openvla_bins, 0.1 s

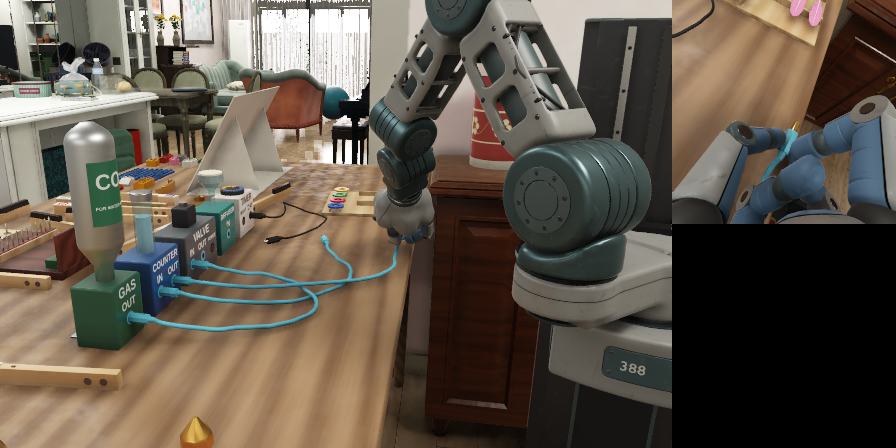R 129 18 1140, 8 45 89, 90 35 -25, 8, tips 0 -11 157, 21 0 125, 0 17 160, 24 0 98. Base. Camera 380, 0 -96 -29

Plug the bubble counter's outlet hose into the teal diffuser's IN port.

126 126 128 127 128 123 0 128 128 128 128 128 128 128 128 128 128 128 128 128 128 128
